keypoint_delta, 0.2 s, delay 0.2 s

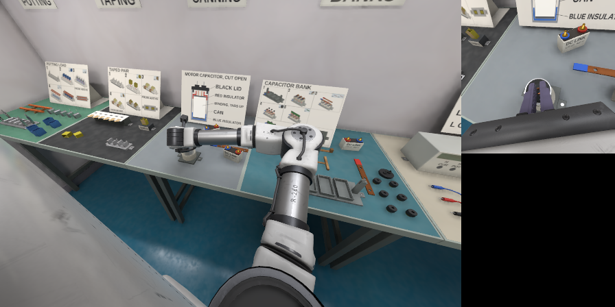R -203 444 561, -15 67 73, 98 0 21, 9. Base. Camera 535, 0 67 74, 100 0 0

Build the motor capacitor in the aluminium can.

R515455497498501501507501502 B500500500
